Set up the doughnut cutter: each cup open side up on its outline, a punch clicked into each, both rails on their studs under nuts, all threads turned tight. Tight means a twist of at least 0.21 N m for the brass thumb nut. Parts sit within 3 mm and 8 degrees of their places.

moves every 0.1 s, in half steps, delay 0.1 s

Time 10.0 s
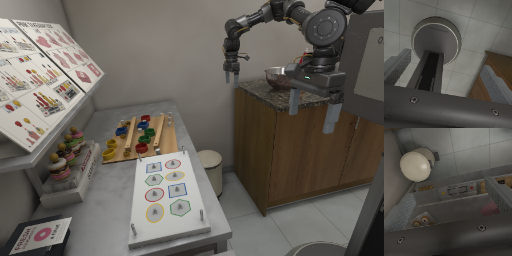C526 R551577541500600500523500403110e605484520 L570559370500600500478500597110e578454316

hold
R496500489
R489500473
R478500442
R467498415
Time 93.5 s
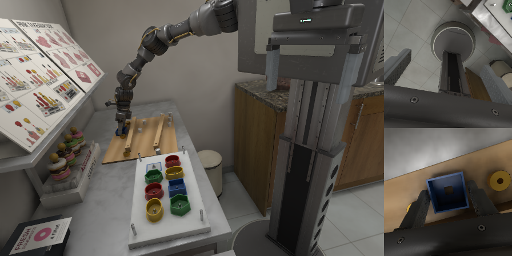C526 R391620505471596498493500600060e457509507 L546529338500600500439500579110e576423296

R500498500500500500488
hold
hold
hold
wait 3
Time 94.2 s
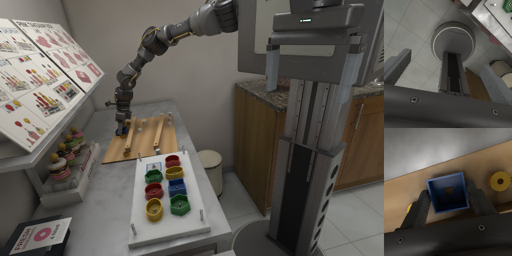C526 R391619505471596498493500600052e457509506 L546529338500600500439500579110e576423296

hold
R501498498500500500496
R501488498
R500474500
R500452500
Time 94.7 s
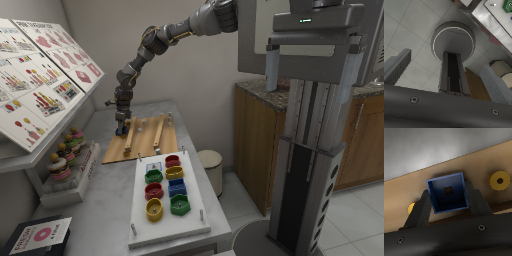C526 R391618505471596498494500600051e457508507 L546529338500600500439500579110e576423296

R503438500
R509434489
R519442474
R534458447500498500500
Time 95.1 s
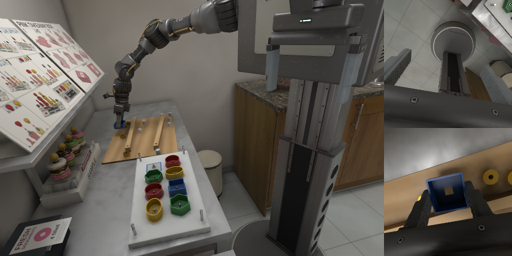C526 R392607504471596498494500600051e460502512 L546529338500600500439500579110e576423296

R550474425e512476520
R563490407500496500500
R568496398500496500500
R572500396498496499500
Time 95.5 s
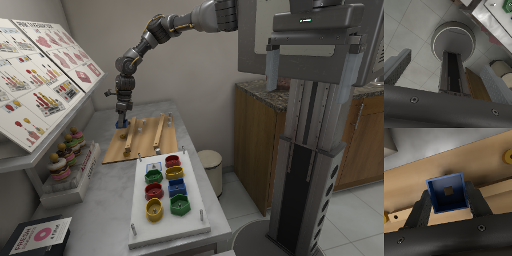C526 R402603489470595498492500600051e463497517 L546529338500600500439500579110e576423296

R570500395498496499500
R572500396498496499500
R569500396500496500500
R570500395500496500500
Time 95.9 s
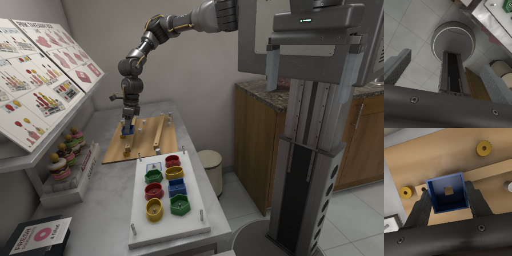C526 R416602470471596497489500599051e461497515 L546529338500600500439500579110e576423296

R569502396501496498500e460508445
R570500395501496498500e454508433
R569500396500496500500e455512423
R570500395498496499500e457518411
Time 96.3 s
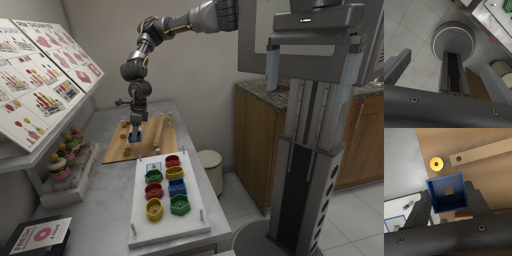C526 R429602450471596496487500599051e455499505 L546529338500600500439500579110e576422296

R571502397498496499500e457518401
R570500395500496500500
R569504399500496500500
R562514408501496498500
